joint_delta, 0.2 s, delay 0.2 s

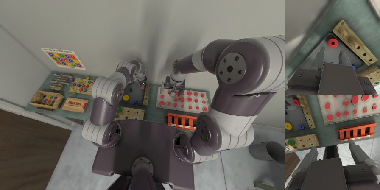R joints -16 11 5 128 0 37 16, 345 -106 319, 0 0 -100, 0 -100 0, 94. L joints -10 53 48 40 0 40 -47, 530 105 64, 0 0 -100, -84 -54 0, 43. Torso joints 837. Base. Camera 7 10 874, 47 7 -88, 16 -99 0

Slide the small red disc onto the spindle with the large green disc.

R500501500499500500500500 L500555482473500491500500 B500500500
